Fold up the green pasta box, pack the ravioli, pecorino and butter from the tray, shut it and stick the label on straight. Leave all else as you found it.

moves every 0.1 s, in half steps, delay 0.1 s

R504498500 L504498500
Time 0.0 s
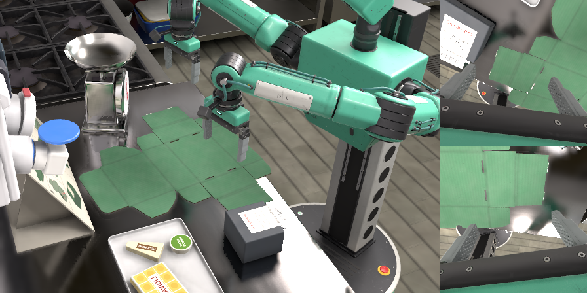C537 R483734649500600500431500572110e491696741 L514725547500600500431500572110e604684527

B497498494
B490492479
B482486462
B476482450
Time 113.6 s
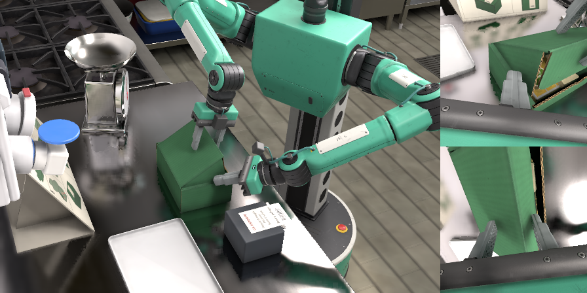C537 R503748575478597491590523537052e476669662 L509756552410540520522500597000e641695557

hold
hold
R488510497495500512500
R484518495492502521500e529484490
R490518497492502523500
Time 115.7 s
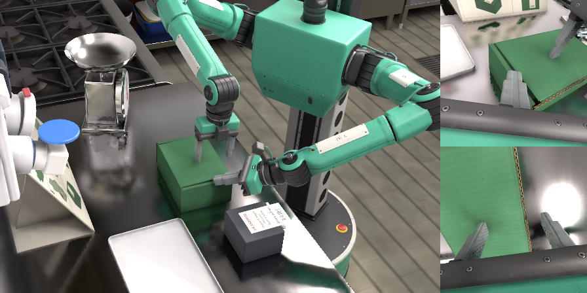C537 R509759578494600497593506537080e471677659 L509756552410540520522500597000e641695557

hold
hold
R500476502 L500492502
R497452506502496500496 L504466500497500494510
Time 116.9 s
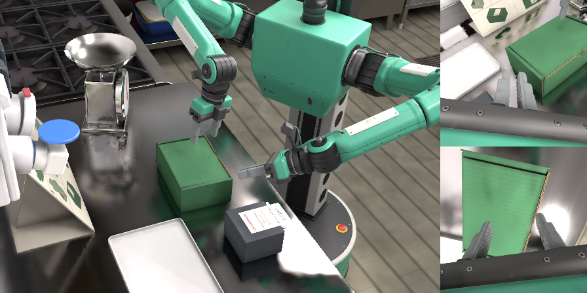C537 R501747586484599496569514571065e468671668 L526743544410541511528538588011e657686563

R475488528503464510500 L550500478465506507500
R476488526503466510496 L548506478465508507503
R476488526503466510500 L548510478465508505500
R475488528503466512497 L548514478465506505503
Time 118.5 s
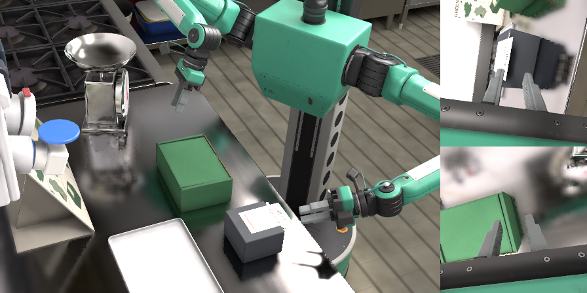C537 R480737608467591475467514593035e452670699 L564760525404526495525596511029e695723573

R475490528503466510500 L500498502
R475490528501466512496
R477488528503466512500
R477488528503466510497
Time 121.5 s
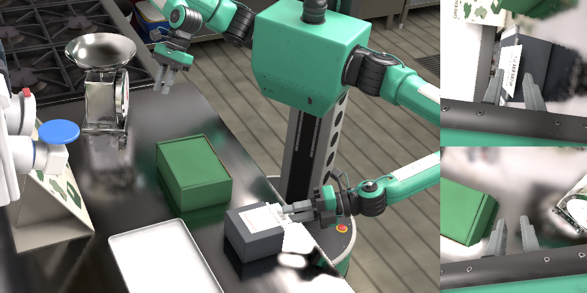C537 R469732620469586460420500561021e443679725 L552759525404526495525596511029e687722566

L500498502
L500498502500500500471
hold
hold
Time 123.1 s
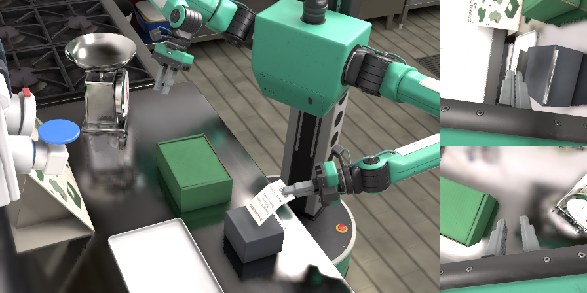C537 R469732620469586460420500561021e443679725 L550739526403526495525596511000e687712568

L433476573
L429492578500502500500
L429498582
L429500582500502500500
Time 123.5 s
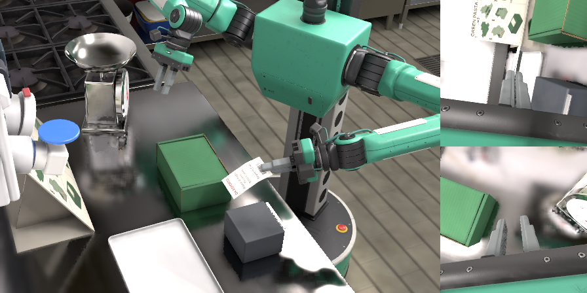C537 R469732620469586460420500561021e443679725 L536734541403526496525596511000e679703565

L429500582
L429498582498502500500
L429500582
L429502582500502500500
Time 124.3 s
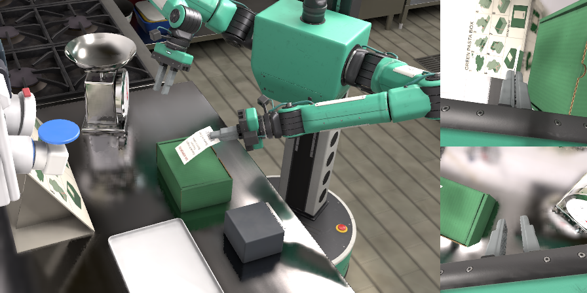C537 R469732620469586460420500561021e443679725 L504737575404526498526596510000e644689560

L477542538500502502500
L507554515
L522552502
L520542502
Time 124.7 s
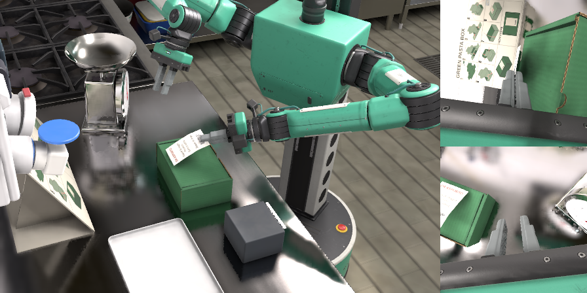C537 R469732620470586460420500561021e443679725 L500747582403526499525596510000e634695557

L514536503
L508532503
L506518501
L504504500
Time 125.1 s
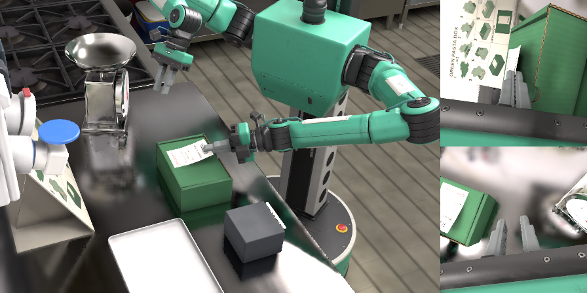C537 R469732620469586460420500561021e443679725 L502755582403526499525596510000e635703554

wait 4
L504498502
hold
hold
hold
R510508479
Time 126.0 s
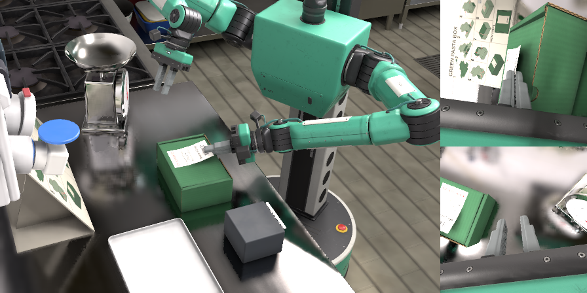C537 R469732620469586460420500561021e443679725 L502755582403526499525596510000e636704554

R518518453
R524528432
R529532420
R532536414e523490398
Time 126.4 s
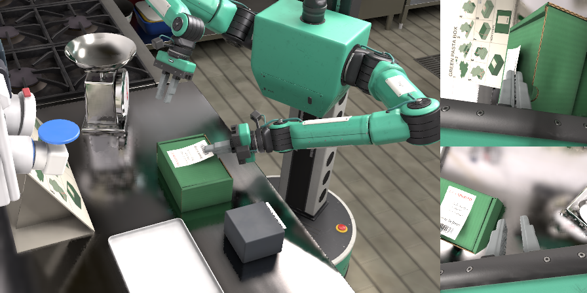C537 R472736611469587460421500561021e444678714 L503755582403526499525596510000e636704554

R532536412
R532534412
R532536412
R529534416
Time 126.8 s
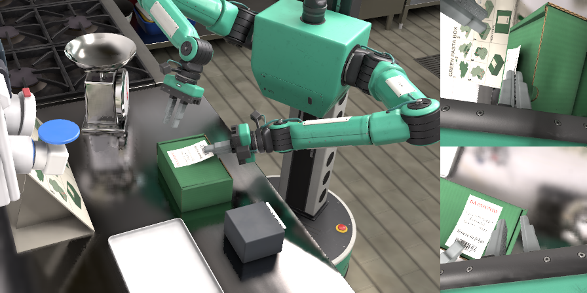C537 R478744592469587461421500561021e449677693 L503755582403526499525596510000e636704554

R527534426
R518534451e521516444
R510536477e511514467
R503532494
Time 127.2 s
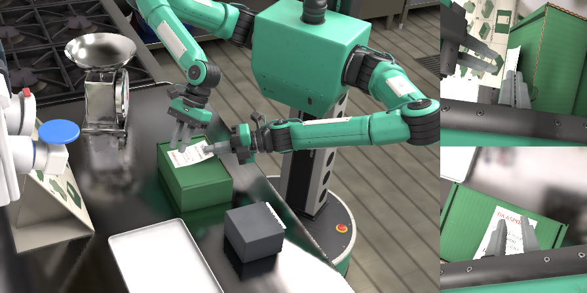C537 R484753576470587461420500561021e455680676 L503755582403526499525596510000e636704554

R500528500 L502498502500500500513
R500516502 L502494502
L502492502
R500512502 L500494500
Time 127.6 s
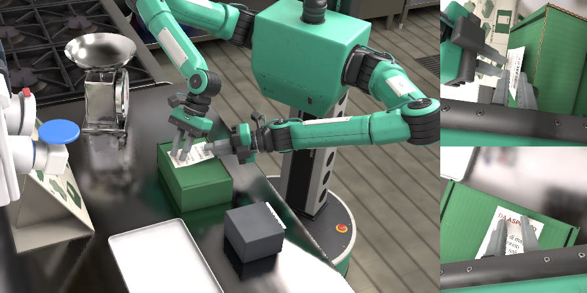C537 R484757575469586460420500561021e455682674 L503754582403525499525596510013e636704554

L502498500
L516498501
R500510502 L532498501
L542496502
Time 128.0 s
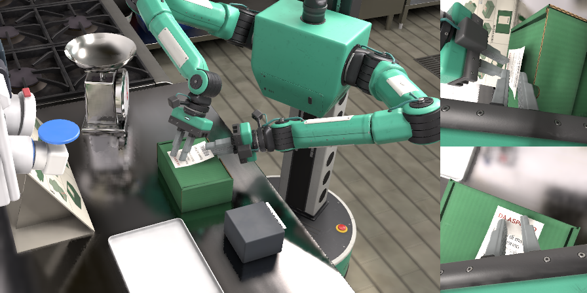C537 R484757575469586460420500561021e455682674 L504754582403526499525596510013e638703554

L544496502
L542496502
R502506502 L542492500500500500520
R508490505 L549470490
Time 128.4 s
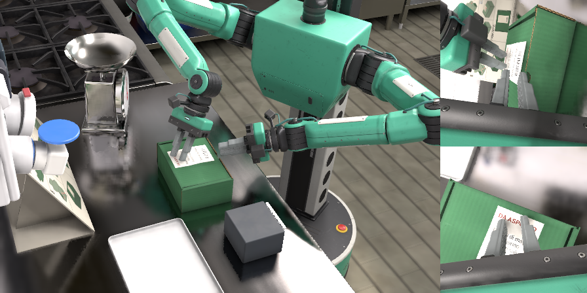C537 R484757575469586460420500561021e455682674 L514753582403525499525596510013e647704555

R517476510 L556444479498500500536
R533480515 L558432477
R544498520 L554434481500500500509
R531518515 L542448484
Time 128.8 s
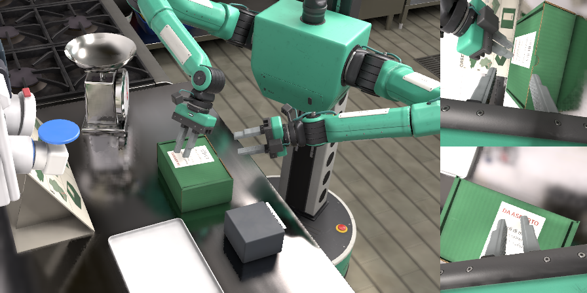C537 R488755576469586460420500561021e456680674 L525744578403525498525596510051e663698560

R511524507 L529464486
R506502505 L512482495
R515476509
R533480515e514482497
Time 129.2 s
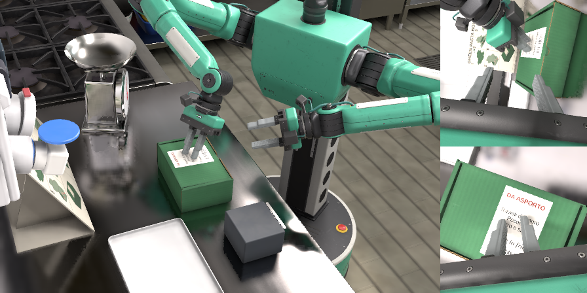C537 R492757578469586460420500561021e457680672 L532736575403525499525596510060e673693566

R544498520e517486487
R533518515e509502485 L502498502
R511528507e501512486
R500522502
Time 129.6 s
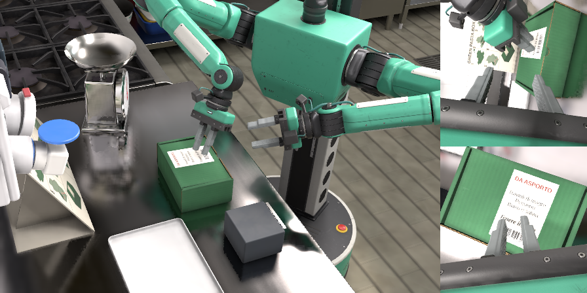C537 R500756581469586460420500561021e460678671 L532736576403525499525596510060e673693566

hold
hold
hold
hold
hold
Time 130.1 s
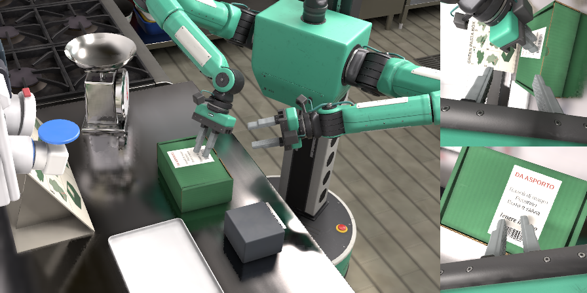C537 R500758581469586460420499561021e460678670 L532736576403525498525596510060e673693565

L498498502
L496498502
hold
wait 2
R498484504
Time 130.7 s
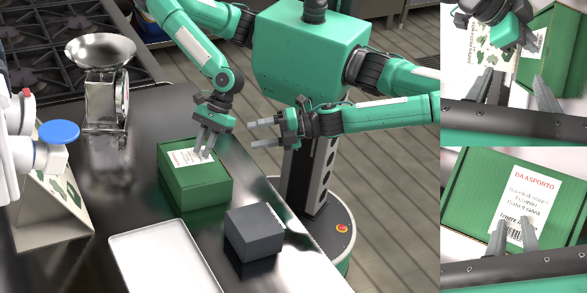C537 R500758581469586460420499561021e460678670 L532736576403525498525596510060e672693565

R495454508500500498510
R488428525 L500498504
R478422548500500498523
R468432569e473476580
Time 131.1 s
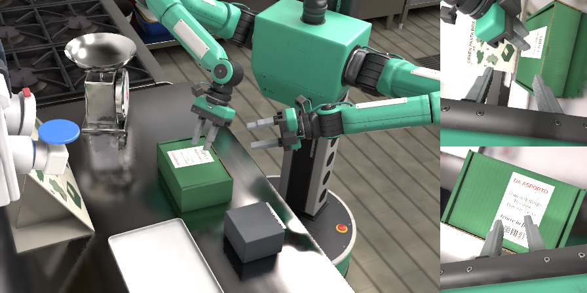C537 R499750583469586460420500561031e459675675 L531736575403525499525596510060e672693565

R459448583500500500514e468482592
R458456589e466492595
R458456589500500500514e467500598
R458456587e471506598
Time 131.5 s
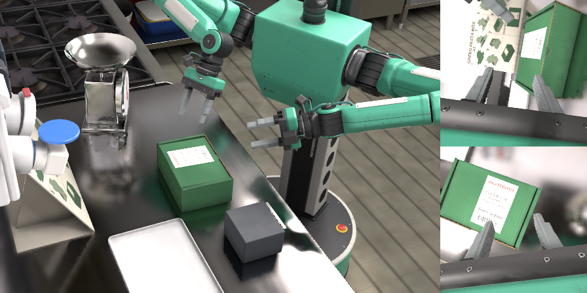C537 R491738599470586460420500560059e452671695 L531736576403525499525596510060e672693565

R461458581500500500506e476510594
R468466567
R478476548
R488488525502502500500
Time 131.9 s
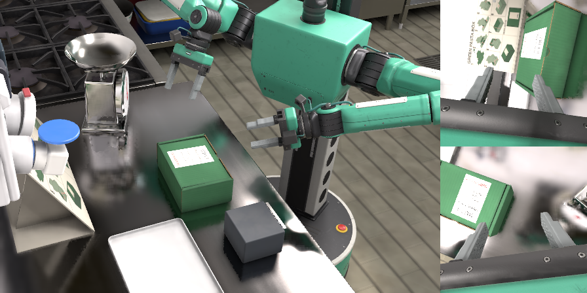C537 R482729616470586459420501560079e447673716 L531736576403525499525596510060e672693565

hold
hold
hold
hold
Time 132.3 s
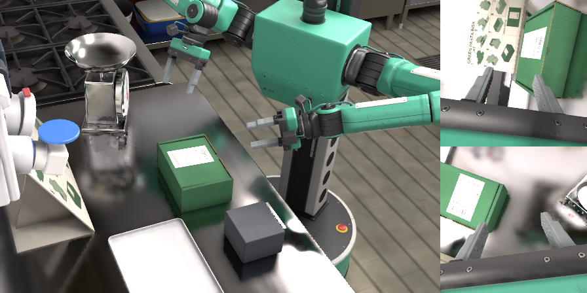C537 R481728619470587460420500561079e446674719 L531736575403525498525596510060e672693565

hold
hold
hold
hold
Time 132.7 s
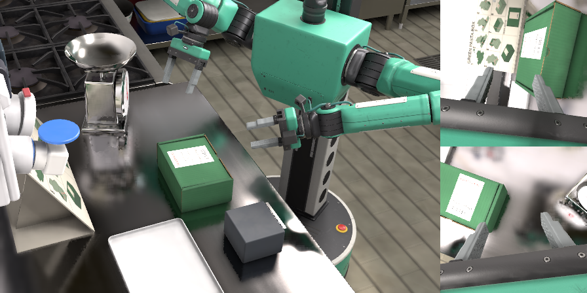C537 R481728619470587460421500561079e446674719 L531736576403525498525596510060e672693565

hold
hold
hold
hold
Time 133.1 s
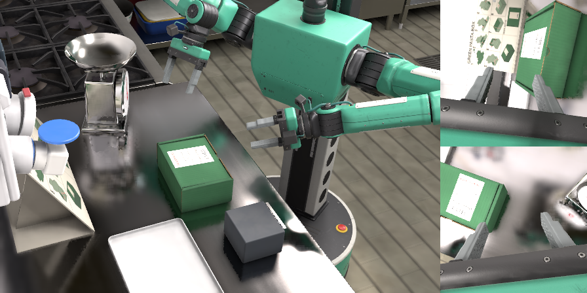C537 R481728619470587460421500561079e446674719 L531736576403525498525596510060e672693565

done
